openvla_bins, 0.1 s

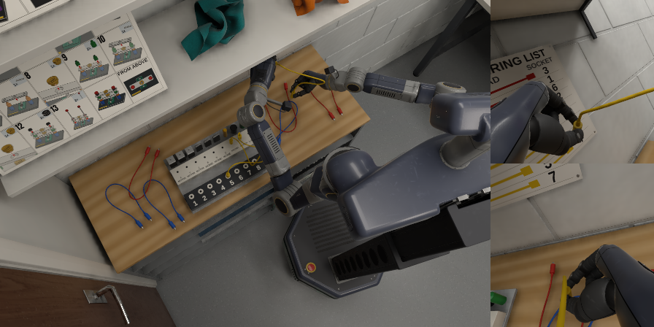R 187 -269 1508, -71 55 44, -32 -81 49, 2, tips 15 34 124, 18 57 125, 6 45 63, -10 42 56, -22 42 51. L 95 -333 1339, 28 -41 87, -5 90 44, 0, tips 16 -38 124, 16 -61 127, 7 -45 63, -10 -43 56, -21 -42 51. Base. Camera 1444, 1 -32 -95

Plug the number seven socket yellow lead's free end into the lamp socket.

127 134 121 133 127 121 1 128 128 128 128 128 128 128 128 128 128 128 128 128 128 128 119 145 131 115 133 129 0 128 128 128 128 128 128 128 128 128 128 128 128 128 128 128 128 128 128
